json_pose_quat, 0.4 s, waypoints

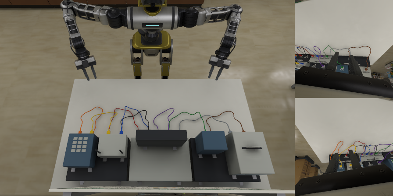R 358 -368 975, 56 20 -80, -34 94 0, 33. L 358 367 977, 56 -20 -80, 34 94 1, 33. Base. Camera 934 -17 1864, -44 -1 -90, -1 100 -1
{"right": {"position": [0.358, -0.368, 0.975], "rotation": [0.310, -0.165, 0.935, 0.054], "gripper": 0.033}, "left": {"position": [0.358, 0.367, 0.977], "rotation": [0.309, 0.168, 0.935, -0.050], "gripper": 0.033}, "base": [0.000, 0.000, 0.000]}

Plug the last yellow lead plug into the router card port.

{"done": true}
